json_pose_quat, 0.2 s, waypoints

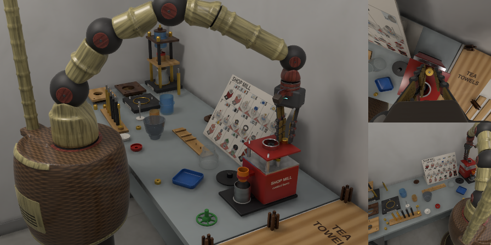R 510 -558 217, 0 0 -100, 9 -100 0, 23. Camera -686 -1222 907, 65 62 -43, 69 -73 -2
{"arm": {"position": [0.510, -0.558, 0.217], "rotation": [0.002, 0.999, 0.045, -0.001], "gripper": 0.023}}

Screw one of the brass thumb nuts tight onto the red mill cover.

{"arm": {"position": [0.509, -0.558, 0.216], "rotation": [0.002, 0.990, -0.142, -0.002], "gripper": 0.015}}
